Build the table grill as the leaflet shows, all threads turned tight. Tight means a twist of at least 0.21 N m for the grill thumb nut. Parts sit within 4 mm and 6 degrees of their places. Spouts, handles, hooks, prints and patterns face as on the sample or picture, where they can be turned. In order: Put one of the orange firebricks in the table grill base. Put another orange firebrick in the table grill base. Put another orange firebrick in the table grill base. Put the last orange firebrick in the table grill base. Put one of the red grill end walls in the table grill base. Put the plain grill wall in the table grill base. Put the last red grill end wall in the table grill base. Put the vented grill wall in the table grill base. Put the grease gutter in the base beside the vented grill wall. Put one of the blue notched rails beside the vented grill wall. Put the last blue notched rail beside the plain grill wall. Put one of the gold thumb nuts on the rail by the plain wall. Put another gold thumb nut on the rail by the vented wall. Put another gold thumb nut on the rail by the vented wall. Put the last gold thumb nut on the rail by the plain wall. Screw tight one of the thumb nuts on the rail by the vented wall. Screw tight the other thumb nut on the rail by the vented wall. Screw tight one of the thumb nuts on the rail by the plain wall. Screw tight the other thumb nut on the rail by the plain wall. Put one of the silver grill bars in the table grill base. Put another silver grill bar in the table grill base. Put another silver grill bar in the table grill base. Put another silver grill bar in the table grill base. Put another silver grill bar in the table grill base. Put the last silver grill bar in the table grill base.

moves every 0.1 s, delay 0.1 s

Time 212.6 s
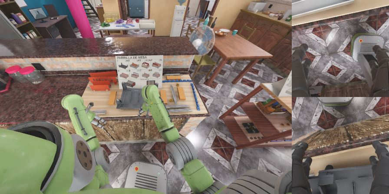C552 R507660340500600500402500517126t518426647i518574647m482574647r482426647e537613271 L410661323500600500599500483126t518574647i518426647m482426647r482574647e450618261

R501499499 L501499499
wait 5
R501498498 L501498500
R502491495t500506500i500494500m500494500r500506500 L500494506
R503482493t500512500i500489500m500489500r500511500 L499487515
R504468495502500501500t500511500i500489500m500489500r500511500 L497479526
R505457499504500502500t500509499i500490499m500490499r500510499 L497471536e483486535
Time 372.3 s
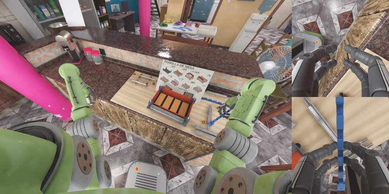C552 R629641333500600500547500412005t518490646i518511646m482511646r482489646e583598274 L404637354500600500493500600013t519515646i518485646m482485647r482515646e437599288

R443488516500518500500
R443489515500518501500
R443490514500519501500
R443492512500519500500
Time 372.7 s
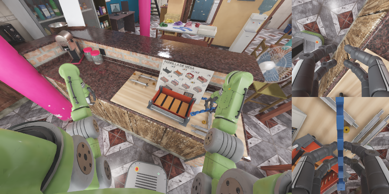C552 R606637339500600500523500403005t518490646i518511646m482511646r482490646e573599274 L404637354500600500493500600013t519515646i518485646m482485647r482515646e437599288

R443493511500518500500
R443495509500518501500
R442497508500518501500
R442498506500518500500
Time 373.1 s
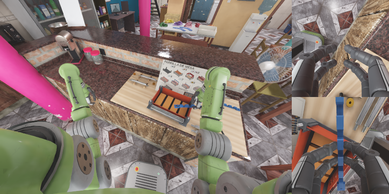C552 R582635344500600500496500400005t518490646i518511646m482511646r482489646e564600275 L404637354500600500493500600013t519515646i518485646m482485647r482515646e437599288

R442500505500518500500
R443501504500518501500
R443503503500517501500
R445505503500517500500
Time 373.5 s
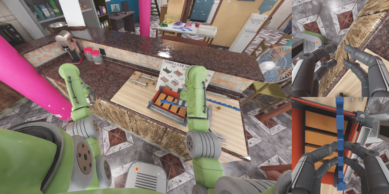C552 R558635347500600500470500405005t518490646i518511646m482511646r482489646e555601275 L405637354500600500493500600013t519515646i518485646m482485647r482515646e437599288

R452508503500515500500e483506504
R462510502501512501500
R477508501501507501500e492505502
R490504500500503500500e496500500
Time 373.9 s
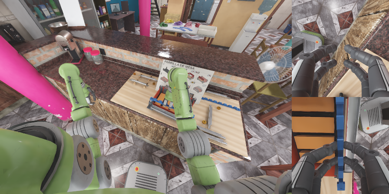C552 R539639349500600500452500412005t518490646i518511646m482511646r482489646e548603276 L405637354500600500493500600013t519515646i518485646m482485647r482515646e438599288

R498500499500501500500i500463475r500535478
hold
R501498498
hold
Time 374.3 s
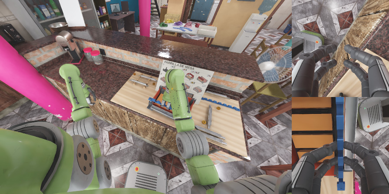C552 R537641349500600500451500413005t518490646i518511646m482511646r482489646e547604276 L405638354500600500493500600013t519515646i518485646m482485647r482515646e437600288

hold
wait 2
R502499498
R503500498
hold
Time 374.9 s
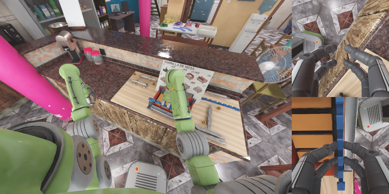C552 R537641349500600500451500413005t518490646i518511646m482511646r482489646e547605276 L405638354500600500493500600013t519515646i518485646m482485647r482515646e437600288

hold
hold
R501500499
R502503500499500499500
R502504500e500499504
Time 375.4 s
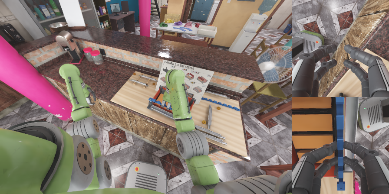C552 R538642349500600500451500413005t518490646i518511646m482511646r482489646e547605276 L405638354500600500493500600013t519515646i518485646m482485647r482515646e437600288

R502503501e500498503
Re500498502
hold
hold
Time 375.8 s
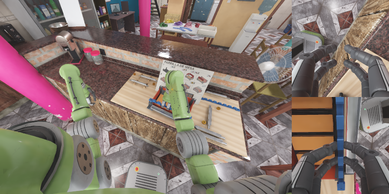C552 R538644350501600499451500413005t518490646i518511646m482511646r482489646e547605277 L405638354500600500493500600013t519515646i518485646m482485647r482515646e437600288

R500501498
R500503498e500499500
R501506498e500499499 Le500500501
R501507498
R501508498
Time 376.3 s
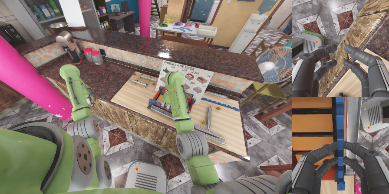C552 R538646350501600499451500413005t518490646i518511646m482511646r482489646e547606276 L405639354500600501493499600013t519515646i518485646m482485647r482515646e437601288

R501506499
R501503499
hold
hold
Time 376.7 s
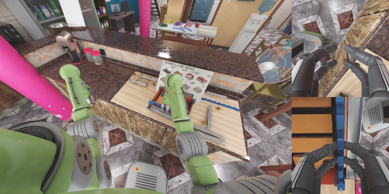C552 R538650350501600499451500413005t518490646i518511646m482511646r482489646e547608276 L405639354500600500493500600013t519515646i518485646m482485647r482515646e437601288

hold
R501500498t500514493i500479490m500480490r500519491
Rt500500499i500499500m500499500r500501500
Rt500499500i500501500m500501500r500499500
Rt500499500i500501500m500501500r500499500
Rt500499500i500502500m500501500r500499500
Rt500498500m500502500r500499500
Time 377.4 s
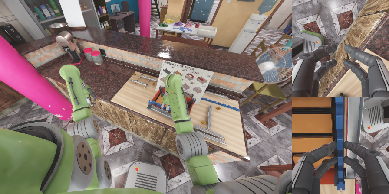C552 R538650350501600499451500413011t518487646i518514647m482513646r482487646e547608276 L405639354500600501493499600013t519515646i518485646m482485647r482515646e437601288

Ri500502499r500499499
Ri500501499
R501495498i500501500r500499500
R500487498t500499500m500501500
R501480499r500499501
R503475499r500499501
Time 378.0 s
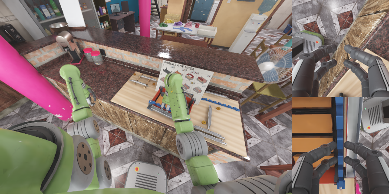C552 R538649349501600499451500413014t518485647i518515646m482515646r482486646e547607276 L405639354500600500493500600013t519515646i518485646m482485647r482515646e437601288

R511476499
R522481500
R530488502
R531494504
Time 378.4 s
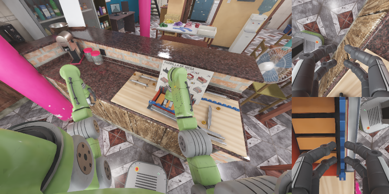C552 R541639350501600500451500413015t518485647i518516646m482516646r482484647e549600277 L405639354500600500493500600013t519515646i518485646m482485647r482515646e438601288

R524499504
R513503502
R505503501
hold
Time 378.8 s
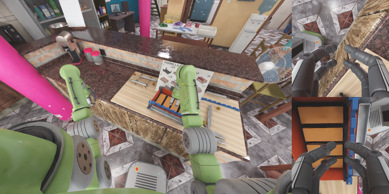C552 R552638352501600499451500413015t518485647i518516646m482516646r482484647e551599278 L405639354500600500493500600013t519515646i518485646m482485647r482515646e437601288

R500500498
hold
hold
B503497500
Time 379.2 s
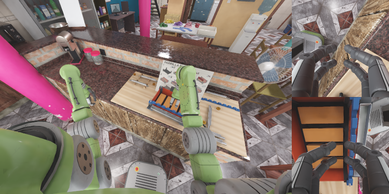C552 R552639352501600499451500413015t518485647i518516646m482516646r482484647e552599278 L405639354500600501493500600013t519515646i518485646m482485647r482515646e437601288

B510490500
B521479500
B531468501
L507499503499500501500 B538461501
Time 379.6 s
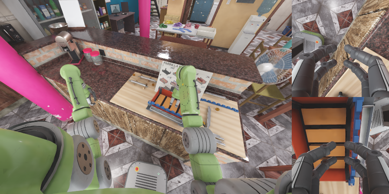C551 R553638353502600500451501413015t518485647i518516646m482516646r482484647e555600281 L406639355501600501493499600013t519515646i518485646m482485647r482515646e440601290

B542457500
B542457500
B538461501
R495497496500500500500 B530469501
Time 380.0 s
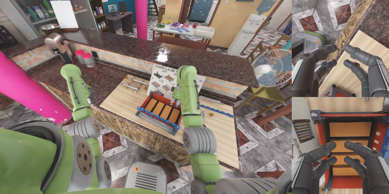C552 R552639352501600499451500413015t518485647i518516646m482516646r482484647e551599278 L405639354500600500493500600013t519515646i518485646m482485647r482515646e436600288

B520479500
L494499494 B510490500
hold
hold
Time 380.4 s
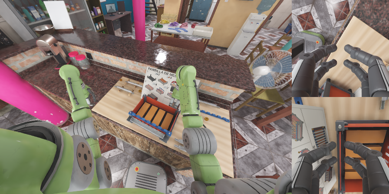C552 R551639351500600499451499413015t518485647i518516646m482516646r482484647e549599276 L403639352499600500493500600013t519515646i518485646m482485647r482515646e435600286

hold
hold
hold
R505501501
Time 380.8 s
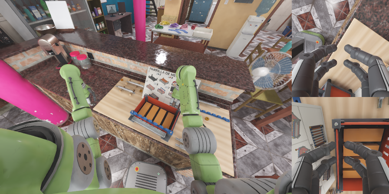C551 R552638352501600499451500413015t518485647i518516646m482516646r482484647e553599279 L405639354500600500493500600013t519515646i518485646m482485647r482515646e439600289

hold
hold
hold
hold
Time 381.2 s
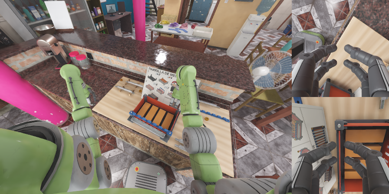C552 R552639352501600499451499413015t518485647i518516646m482516646r482484647e551599278 L404639354500600500493500600013t519515646i518485646m482485647r482515646e437600287

hold
hold
hold
hold
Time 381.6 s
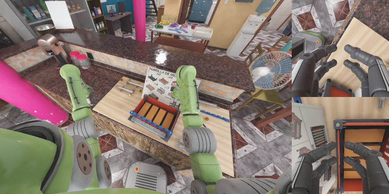C552 R552638352501600499451500413015t518485647i518516646m482516646r482484647e552599279 L405639354500600500493500600013t519515646i518485646m482485647r482515646e438600288

hold
R510500497
R521502496
R536504494
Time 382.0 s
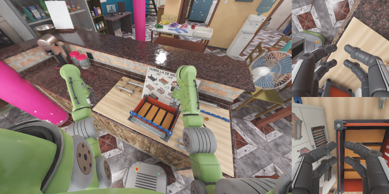C552 R553639352501600499451499413015t518485647i518516646m482516646r482484647e552599278 L405639354500600500493500600013t519515646i518485646m482485647r482515646e437600288

R548506493500499500500
R555508493500498500500
R557511494500498500500
R555515497501498500500
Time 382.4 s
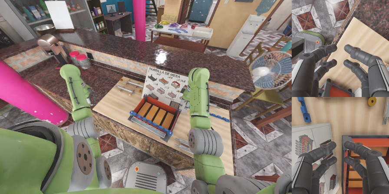C552 R569641350500600499452499412015t518485647i518516646m482516646r482484647e559600277 L405639354500600500493500600013t519515646i518485646m482485647r482515646e438600288

R554520501
R552524505501498500500
R551526507
R550528508501498499500
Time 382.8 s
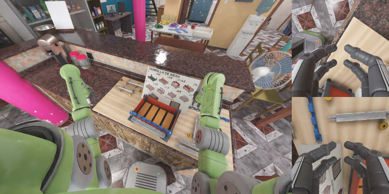C552 R594649350499600499454499411015t518485647i518516646m482516646r482484647e568604280 L405639354500600500493500600013t519515646i518485646m482485647r482515646e437600288

R549528509
R548529509501498499500
R546529509
R540527508
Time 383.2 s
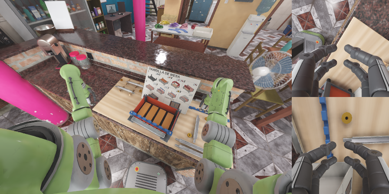C552 R612660353499600499456499410015t518485647i518516646m482516646r482484647e579605286 L405639354500600500493500600013t519515646i518485646m482485647r482515646e437600288

R533522506501499499500
R521514504
R510507502
hold
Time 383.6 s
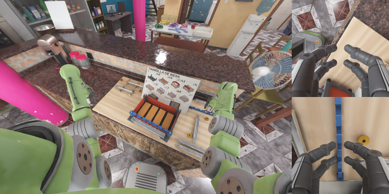C552 R628671357499600499458499409015t518485647i518516646m482516646r482484647e587603292 L404639354500600500493500600013t519515646i518485646m482485647r482515646e437600288

hold
R499499499501500500500
hold
hold
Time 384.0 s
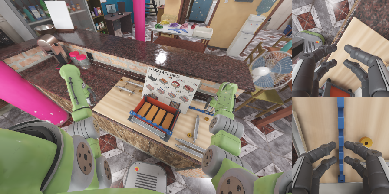C552 R629672357500600500458500409015t518485647i518516646m482516646r482484647e588603292 L405639354500600500493500600013t519515646i518485646m482485647r482515646e437600288

hold
R499499499
R498499499
R498499499
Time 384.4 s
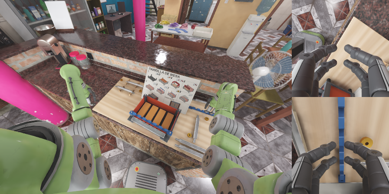C552 R629672357500600500458500409015t518485647i518516646m482516646r482484647e588603292 L404639354500600500493500600013t519515646i518485646m482485647r482515646e437600288

hold
R499499499
hold
hold
R499505497
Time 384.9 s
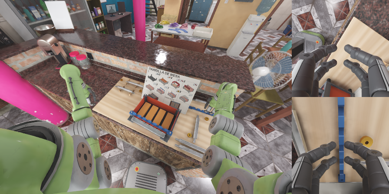C552 R629672357500600500458500409015t518485647i518516646m482516646r482484647e588604292 L404639354500600500493500600013t519515646i518485646m482485647r482515646e437600288

R499511496
R499514497500501500500
R499512499
R499508499
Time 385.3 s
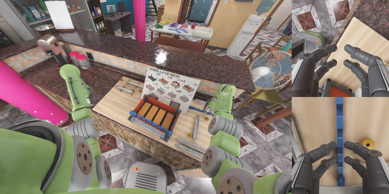C552 R629676357500600500458500409015t518485647i518516646m482516646r482484647e587605292 L404639354500600500493500600013t519515646i518485646m482485647r482515646e437600288

hold
hold
hold
hold
hold
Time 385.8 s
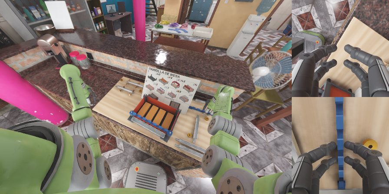C552 R629678357500600500457500410015t518485647i518516646m482516646r482484647e587606292 L404639354500600500493500600013t519515646i518485646m482485647r482515646e437600288

R500499498
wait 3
Rt500505500i500495500m500495500r500506500
hold
Rt500505500i500495500r500506500
Rt500504498i500493497m500494497r500507497
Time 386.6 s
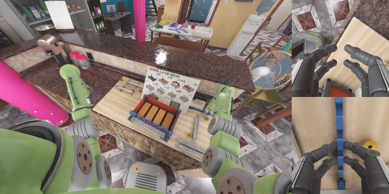C552 R629678357500600500457500410010t518487647i518513647m482513647r482487647e587606292 L404639354500600500493500600013t519515646i518485646m482485647r482515646e437600288

Rt500515492i500478489m500479489r500522488
Rt500524486i500466479m500466479r500534478
Rt500526485i500463476m500463476r500537475
hold
Rm500464477r500536476
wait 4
R500497499
hold
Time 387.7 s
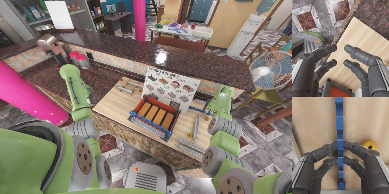C552 R629678357500600500457500410005t518490646i518511646m482511645r482490646e587606292 L404639354500600500493500600013t519515646i518485646m482485647r482515646e437600288

hold
hold
R499490498
R499482498
R500476495
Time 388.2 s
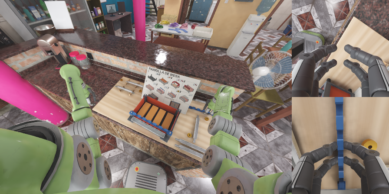C552 R629677356500600500457500410005t518490646i518511646m482511645r482490646e587606291 L404639354500600500493500600013t519515646i518485646m482485647r482515646e437600288

R500475490
R500467482
R500460476
R499456471500501500500
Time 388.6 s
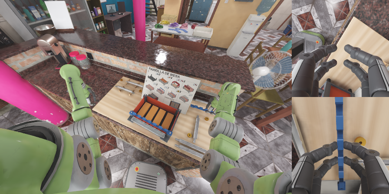C552 R629667353500600501457500410005t518490646i518511646m482511645r482490646e586605287 L404639353500600500493500600013t519515646i518485646m482485647r482515646e437600287

R497457471
R487462478499501500500
R475469486
R461478496499501500500
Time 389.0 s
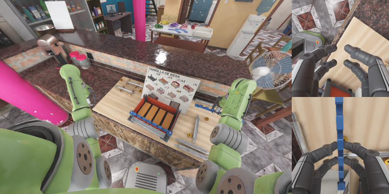C552 R627650343500600501456501410005t518490646i518511646m482511645r482490646e583602280 L404639354500600500493500600013t519515646i518485646m482485647r482515646e437600288

R451484504499502500500
R446490510e476494500 Le500501501
R445494513e477496503
R446496514499501501500e479500506
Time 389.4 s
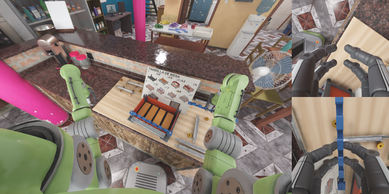C552 R609644344500600501454501411005t518490646i518511646m482511645r482490646e573601277 L404639354500600500493500600013t519515646i518485646m482485647r482515646e437601288

R447496514e480502507
R448495514500501500500e481499508
R448494514500501500500e481499508
R448493513e481498510
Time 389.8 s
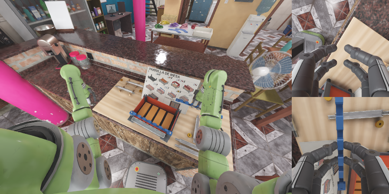C552 R587643350500600500453500412005t518490646i518511646m482511645r482490646e565601278 L405639354500600500493500600013t519515646i518485646m482485647r482515646e437601288

R448493513500501501500e482496510
R448492513
R448492513500501500500
R449493513e480492514
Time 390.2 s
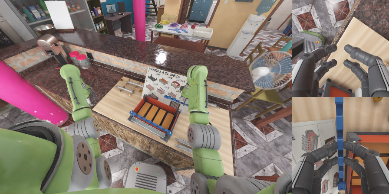C552 R565640356500600500452500412005t518490646i518511646m482511645r482490646e557600282 L405639354500600500493500600013t519515646i518485646m482485647r482515646e437601288

R449494513501501501500e480493514
R449497513501501501500e479495515
R450501512e479498515
R457505510500501500500
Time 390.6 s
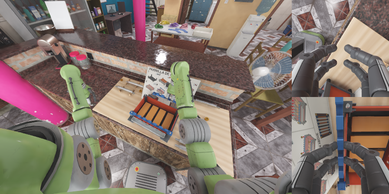C552 R543639362500600500451500413005t518490646i518511646m482511645r482490646e548597288 L405639354500600500493500600013t519515646i518485646m482485647r482515646e437601288

R467508508
R480506504
R491503501
hold
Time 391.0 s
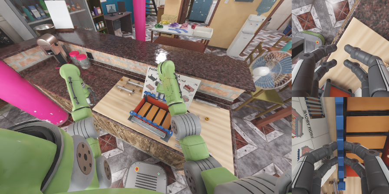C552 R528641366500600499450500413005t518490646i518511646m482511645r482490646e542597292 L405638354500600500493500600013t519515646i518485646m482485647r482515646e438600288

hold
hold
hold
hold
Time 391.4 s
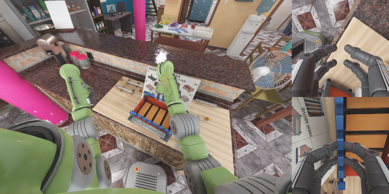C552 R527642366500600500450500413005t518490646i518511646m482511645r482490646e541598292 L405638354500600500493500600013t519515646i518485646m482485647r482515646e437600288

hold
hold
R502499498
hold
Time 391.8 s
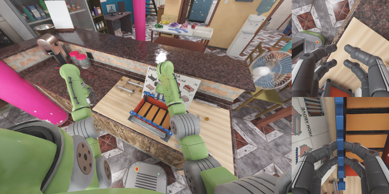C552 R528642366500600500450500413005t518490646i518511646m482511645r482490646e542598292 L405638354500600500493500600013t519515646i518485646m482485647r482515646e437600288

hold
hold
R501501500
R501504501500500499500
R501503501
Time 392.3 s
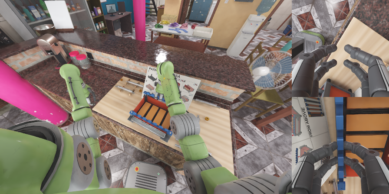C552 R528642366500600500450500413005t518490646i518511646m482511645r482490646e542598292 L405638354500600500493500600013t519515646i518485646m482485647r482515646e437600288

hold
hold
hold
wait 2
R501498498
